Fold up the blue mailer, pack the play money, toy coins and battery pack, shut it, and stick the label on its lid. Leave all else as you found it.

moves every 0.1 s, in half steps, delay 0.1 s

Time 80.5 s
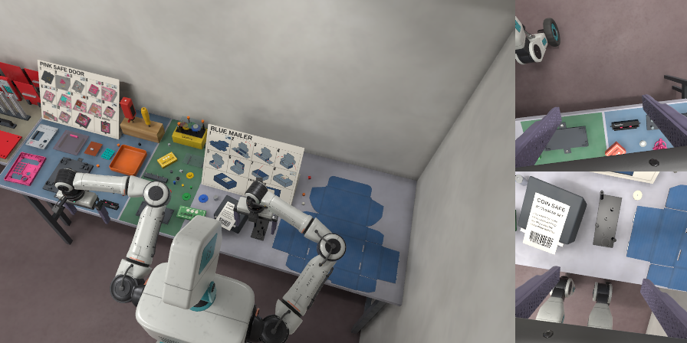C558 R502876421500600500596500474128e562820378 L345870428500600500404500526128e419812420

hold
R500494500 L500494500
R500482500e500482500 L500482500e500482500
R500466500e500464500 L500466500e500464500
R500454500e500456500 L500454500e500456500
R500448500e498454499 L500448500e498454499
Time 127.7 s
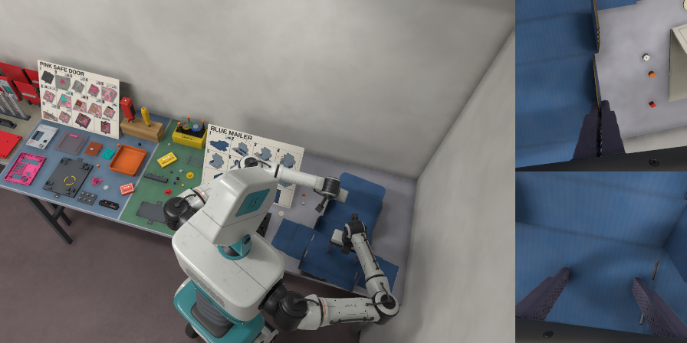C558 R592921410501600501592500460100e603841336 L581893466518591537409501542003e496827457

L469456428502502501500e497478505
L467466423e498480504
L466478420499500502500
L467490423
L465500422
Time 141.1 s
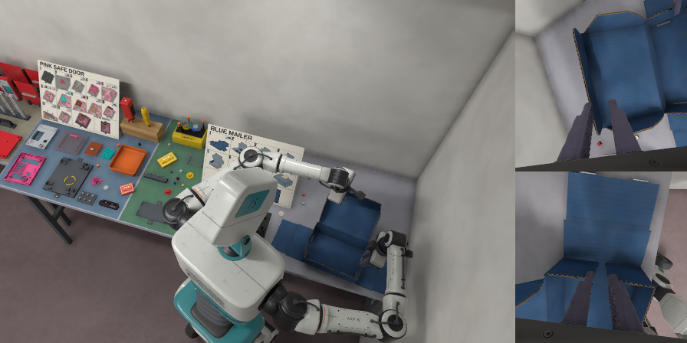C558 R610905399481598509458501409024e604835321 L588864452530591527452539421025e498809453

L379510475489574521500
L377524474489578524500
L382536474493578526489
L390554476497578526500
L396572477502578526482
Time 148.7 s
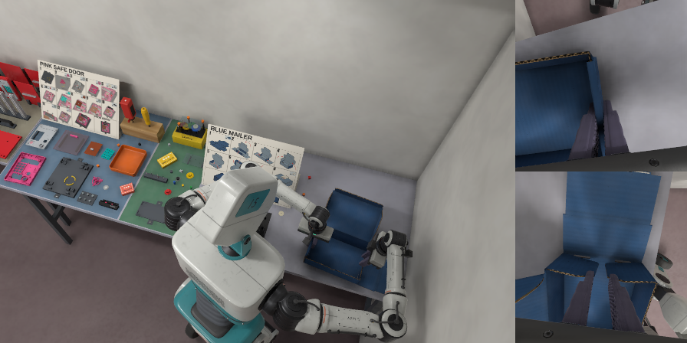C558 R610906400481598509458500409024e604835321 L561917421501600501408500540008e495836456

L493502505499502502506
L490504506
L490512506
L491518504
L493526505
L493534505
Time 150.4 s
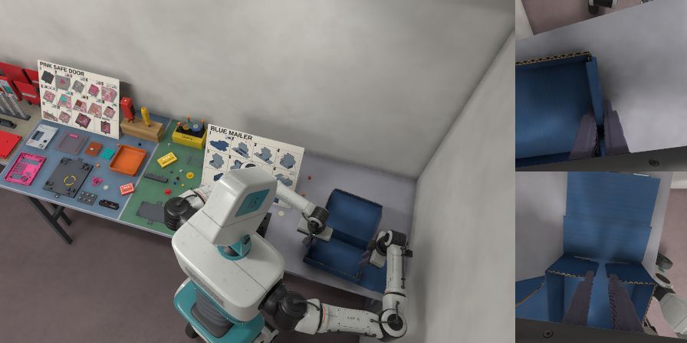C558 R610906400481598509458500409024e604835321 L560919421500600501408500540008e495837456

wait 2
L502502501498500499505
L502504501
L502510501
L502512501
L502514501
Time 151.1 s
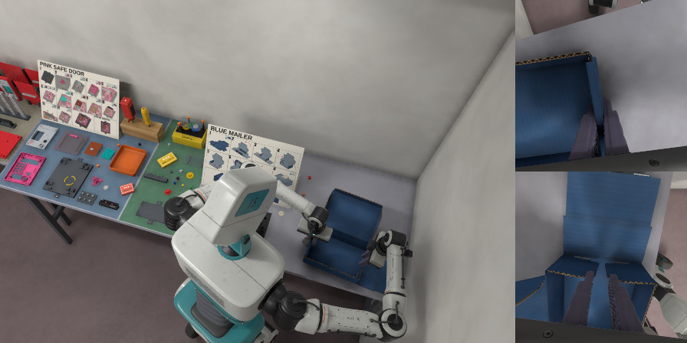C558 R610906400481598509458501409024e604835321 L560919421500600500408500540008e495837456

L502520501
L502526501
L502530501
hold
L502530501500500500505
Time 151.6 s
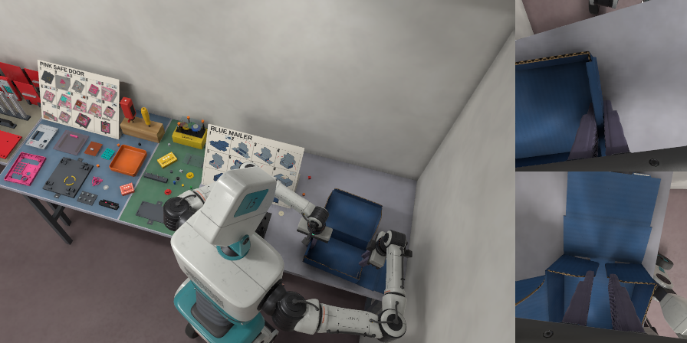C558 R610906400482598509458501409024e604835321 L560919421500600500408500540009e495837456

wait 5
R503524495497500501496
R503526495497500501491
R501528494
R501528494
R501528494
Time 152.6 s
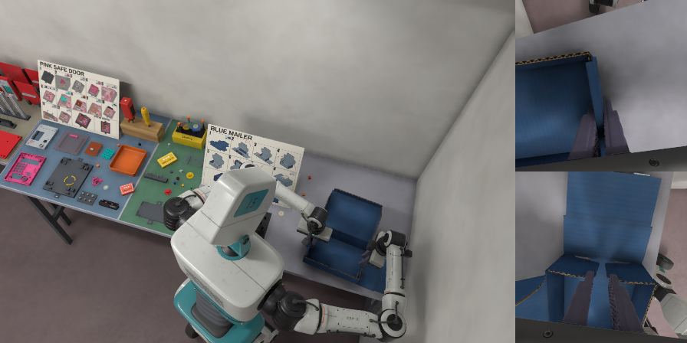C558 R610906400482598510458501409020e604835321 L560920422501600501408500540009e495838456

L502528501
hold
L502530501
hold
L502530501499500502505
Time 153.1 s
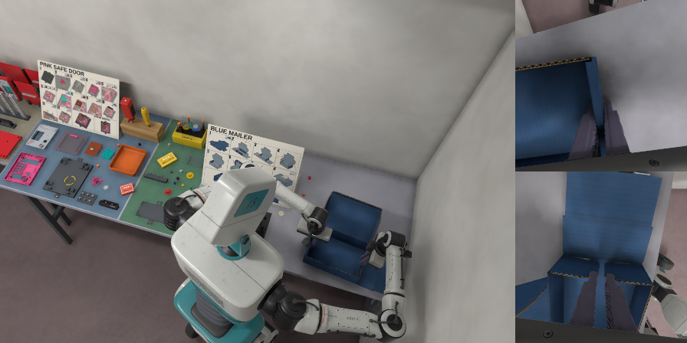C558 R610907400482598510458501409013e604836321 L560920422500600501408500540009e495838456

hold
hold
hold
hold
hold
hold
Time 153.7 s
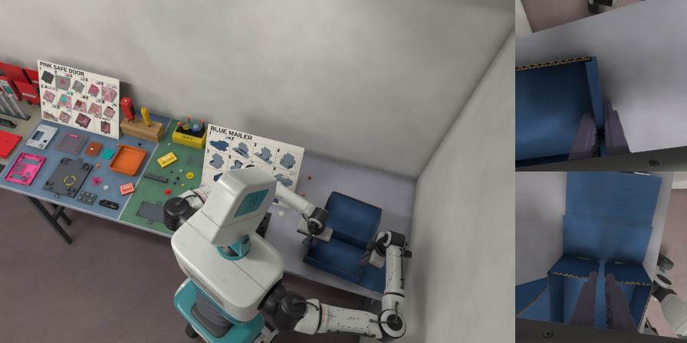C558 R610907400482598510458501409013e604836321 L560920422500600501408500540009e496838455

R505492496 L502516501
R508466498497494501503 L498508499
R509458512502464496496 L476506498498490499500
R506466526505432491493 L450506496498482499500
R502482538506418489500 L437506498499480502500
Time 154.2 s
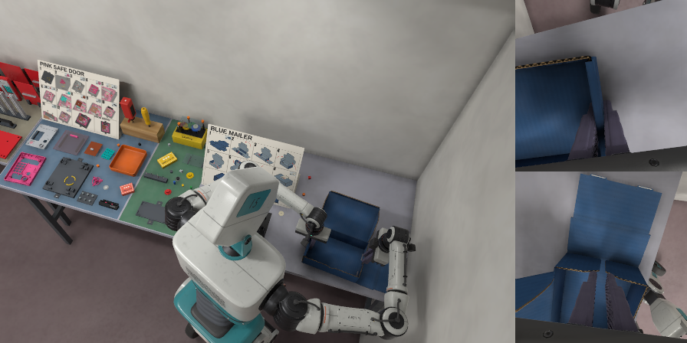C558 R611900401482598507476502403015e604834323 L557920421501600500406501535009e494838457

R505496541507416488500 L438506496499480502500
R511504538507414488494 L439506494499478502500
R518508535507414488500e497496544 L439506494499478502500
R526516528506416489500e496496537 L439504494498478504500
R536522517506416489500e497496526 L444506494498480504500
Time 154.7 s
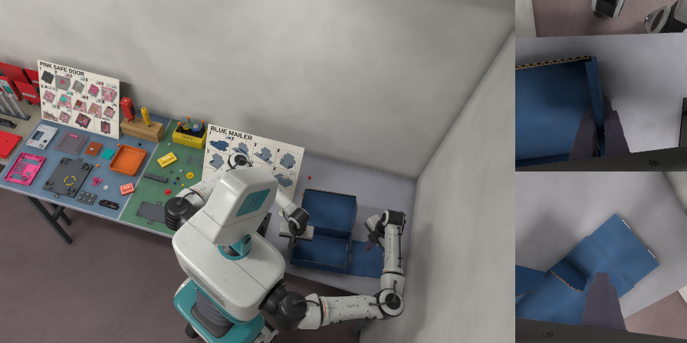C558 R614900411490599501554506416000e604833337 L541920420501600500401501515009e484838466

R546532507505418491500 L466512495499488502500
R556540501505420491500 L486518497
R565548497503420490500 L492520498
R566546495503424490500
R542528498503454495500
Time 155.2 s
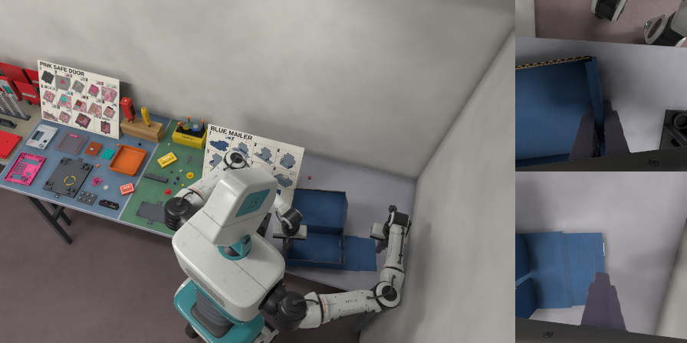C558 R631911412499600500599501485000e603835343 L536920420501600501400501508009e481838469

R516510500502484496500
hold
hold
R500528500 L497522501
R498550499 L502522501
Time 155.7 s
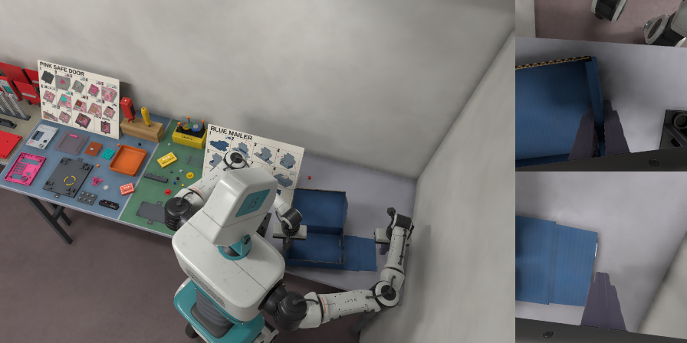C558 R633912412500600501600500492000e603836343 L536920420501600501400501508009e481839469

R497548501
R496530503
R494514503
R490506501
R490502501
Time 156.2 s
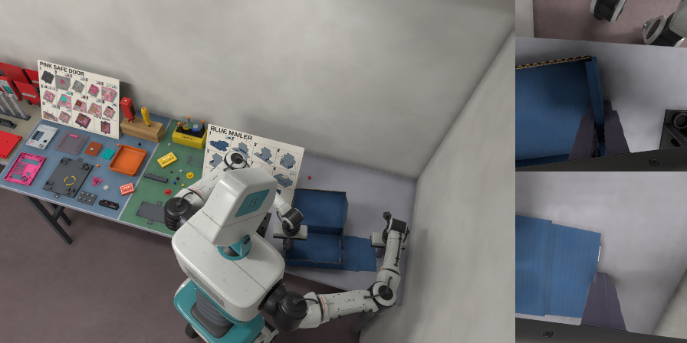C558 R631921412501600500600500492000e602840344 L536920420500600500400500508009e481839469

R488500500
R487492502
R487484502
R485476503e505482496
R480468503
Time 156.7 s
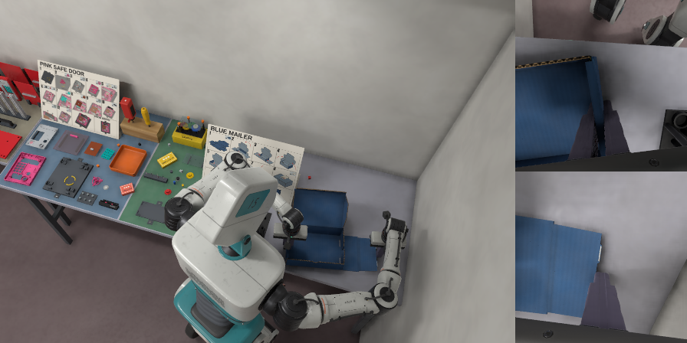C558 R630918412502600500600498491000e602839342 L536920420500600500400500508009e481839469

R477464504500498504500
R473464504
R470468504
R473476504
R506502501501500507500
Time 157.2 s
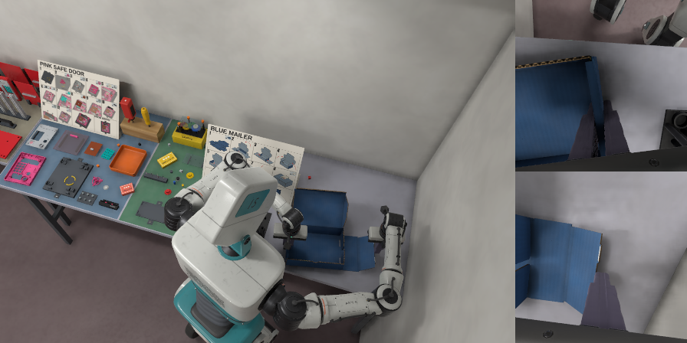C558 R626908412502600500600498492000e603835340 L536921420500600500400500508009e481839469

R541532500500500512500
R537560500
R516570500501500507500
R497546501501500507500
R487512502500500509500
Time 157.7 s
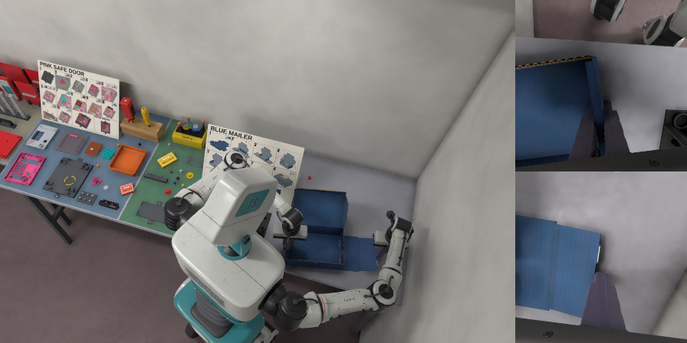C558 R631920411494600501599506492000e602839345 L536921420500600500400500508009e481839469

R484486505501500514500
R480476503502498522500
R476472503502498526500 L504520502
R473472504502498526500
R479484505500498516500
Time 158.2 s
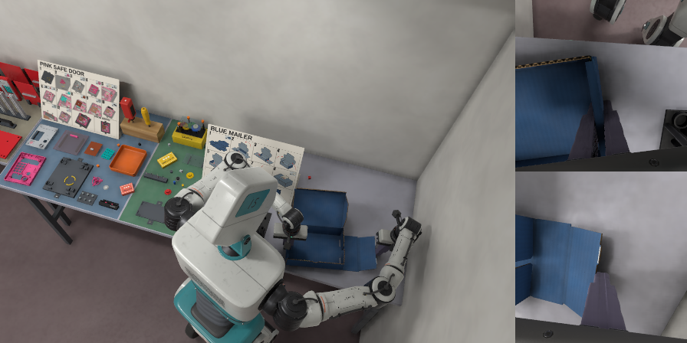C558 R627914412478597503597522492000e601839348 L536921420500600500400500508009e481839469

hold
hold
hold
R480494503500500513500
R466486504500500521500
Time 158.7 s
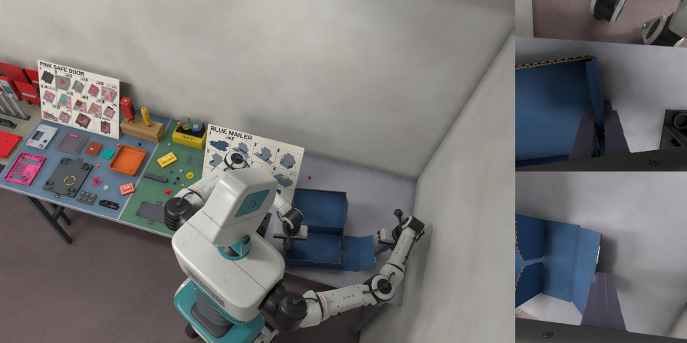C558 R626912412473596503596527492000e601838350 L536921420500600500400500508009e481839469

R459488505500498516500
R459490505
R460474503499500497500e514486462
R460458503500500488500e518476455
R450454504498500483500
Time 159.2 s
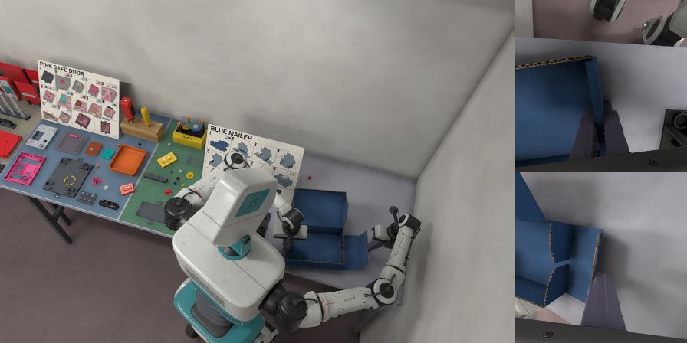C558 R615905413467594503594533493000e602837346 L536921420500600500400500508009e481839469

R443458503497500480520
R443470503499500481500
R451484503499500486540
R458500502498498492540
R465512501497498496540
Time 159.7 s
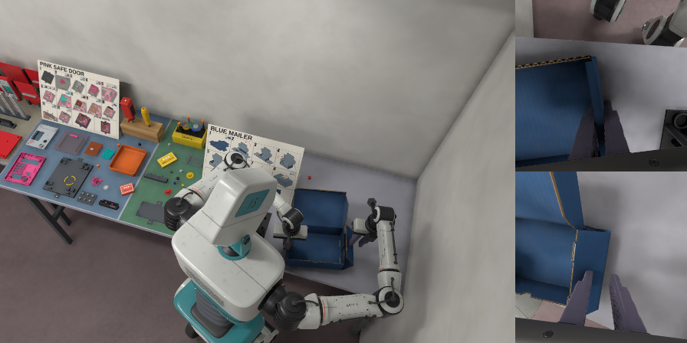C558 R601896414485599502599515492038e604832338 L536921420500600500400500508009e481839469

R470526502499500502524
R471534503501500507494
R464538503500498509500
R457536504500498509476
R467530502499500502500
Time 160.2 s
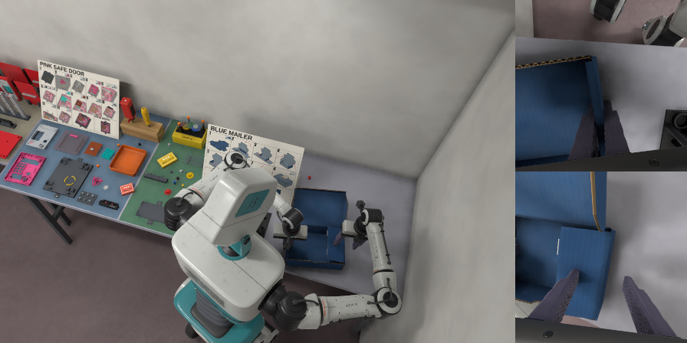C558 R591903415482598502598519492070e604836338 L536921420500600500400500508009e481839469

R482528504498500495466
R499534502499500486500
R497546501498498483495
R499554502498498483500
R497556501499498486497
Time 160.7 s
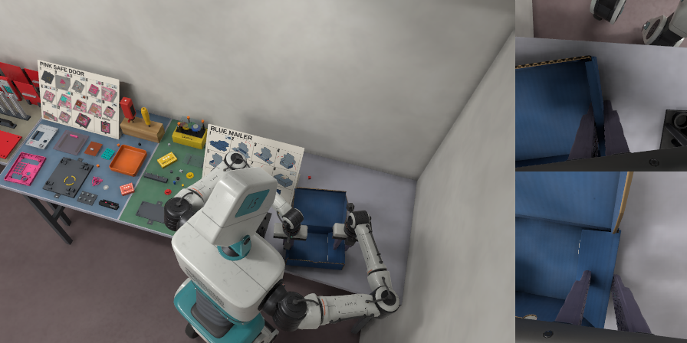C558 R589910415494600501599506492033e603838340 L536921420500600500400500508009e481839469

R498546499498498492500
R498532499497498501490
R503518499498500504469
R505514498
R505514498e501498498
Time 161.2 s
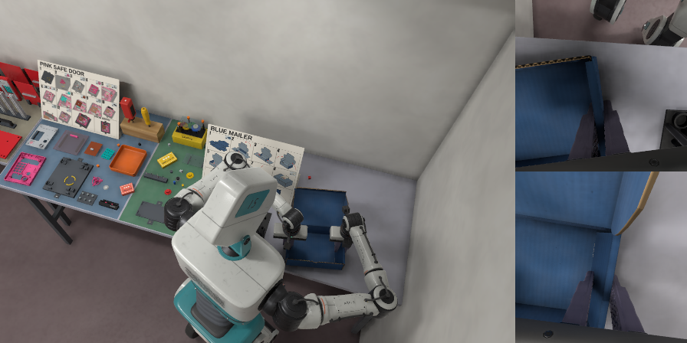C558 R590915415500600501600500492023e602840341 L536921420500600500400500508009e481839469

R505514498498498499500e501496503
hold
hold
R503514499499498502500
R503514499500498509500
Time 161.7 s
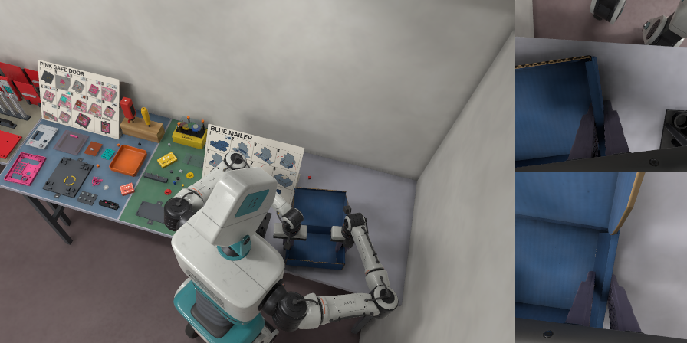C558 R591915415498600501600502492019e602840341 L536921420500600500400500508009e481839469

R501514498500498512500
R500514500500498512500
hold
hold
R498514499499498493500
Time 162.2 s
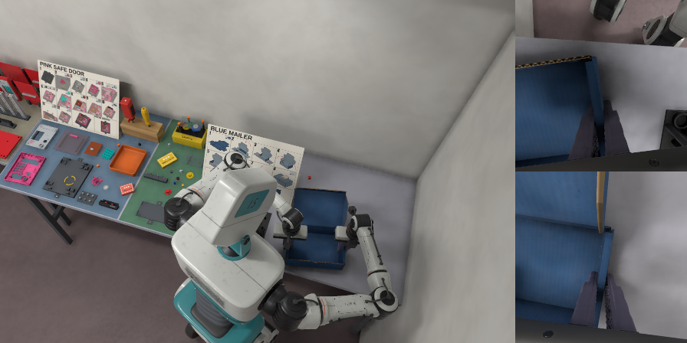C558 R592915415491600501599509492012e602840340 L536921420500600500400500508009e481839469

R500514500498498483500
R500514500498498487500
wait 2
R496514500499498502497
R496518498
R496524498
R496532498
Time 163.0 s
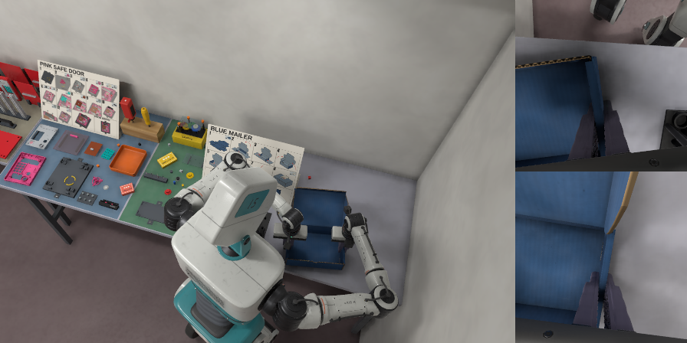C558 R592915415501600501600499492008e602839341 L536921420500600500400500508009e481839469

R496540498499498502506
R496546498
R496540498499498502506
hold
R497526496496498503500
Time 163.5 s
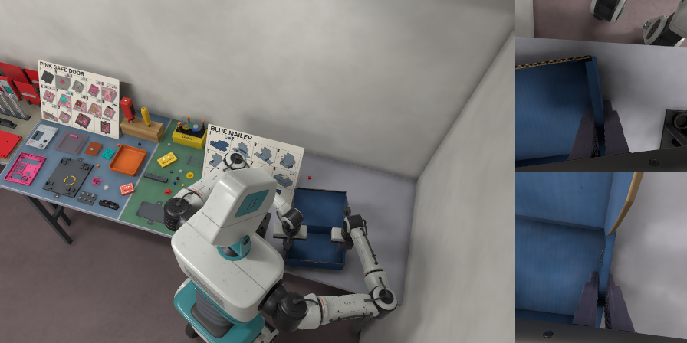C558 R592918415501600502600499491010e602841341 L536921420500600500400500508009e481839469

R496526495
hold
R496524498497498501512 L502520501500500500513
hold
R504506502
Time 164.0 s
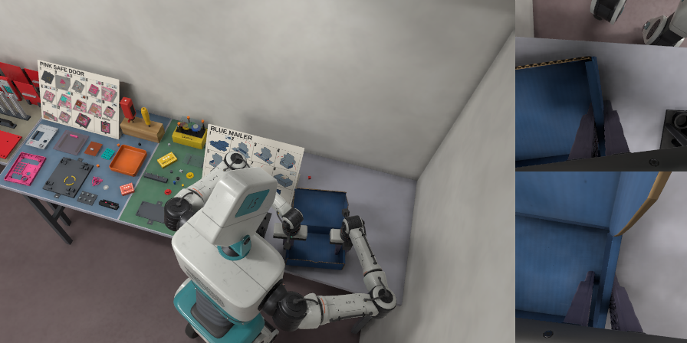C558 R591921414501600500600499492022e602842341 L536921420500600500400500508009e481839469

R504506502
hold
L504520502
R504500502 L504516502
R504464502 L504496502
R504420502 L504470502
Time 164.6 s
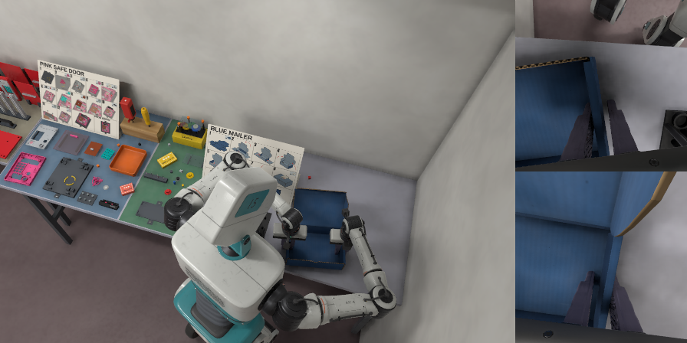C558 R591921415501600500600499492022e602842341 L536921420500600500400500508021e481839469

R502402501 L501432498
R500410500499504502515e507458504 L500408500
R504438500492530510500e503468511 L500410500
R507462499483560518531 L496420503499500502540
R511476497479576523500 L466444516497500501540
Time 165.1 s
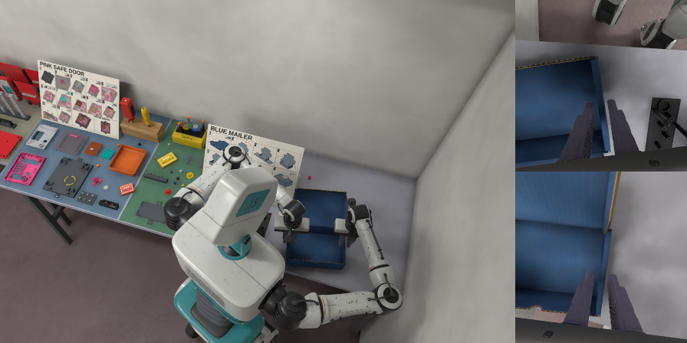C558 R592899415498600499599502483022e604833341 L536903420501600500400501508022e481829471

R513478498480580523540 L429468534494498499540
R513482498480580523532 L402484547490496497540
R513488498479580523527 L391490550489494496540
R512490495479580523500e501498498 L385492551485484499535
R512490495481580522515 L384494553482474504500
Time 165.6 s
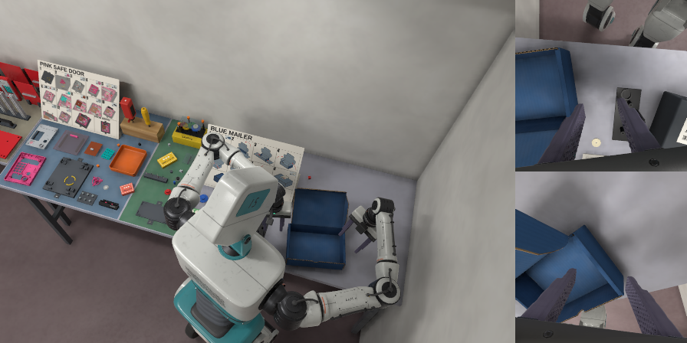C558 R595893414470595491558511419085e603833346 L517893430503600494400504505062e457826482

R513488498481580522500 L386494554476462507500
R511490497481576522500 L386494554472450510500
R508494498486548513500 L383498555473442508500
R503498499495518504500 L384502550475440504500
L386508547479442497500
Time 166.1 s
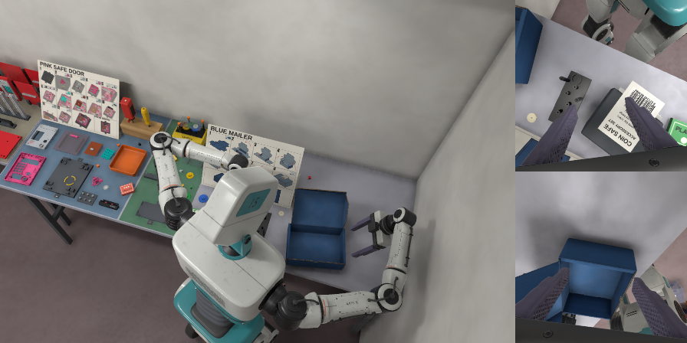C558 R598890413450587503493500400100e603834341 L486891445506596474406497466076e408826479

R500502500 L390514543484444491500
L390522535488444489500
L386530529491440491500e395462347
L389538519498440495500e426466352
L399544509504444497500e449468363
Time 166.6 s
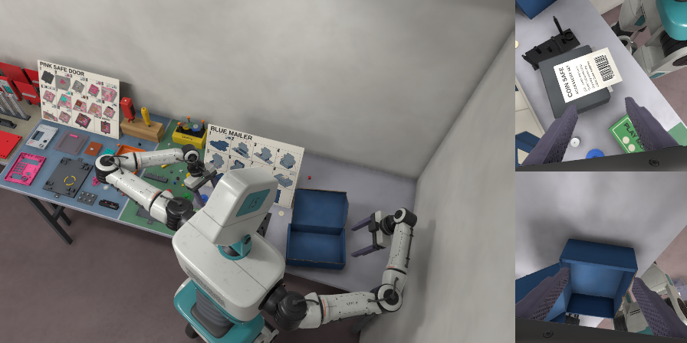C558 R598890413450587504492500400100e604834341 L455896456531590469438494422076e369817444

L410548501508450502500e473466387
L422548496509454505500e485472403
L447532496506468506500
L479514497
L497504501501498503500
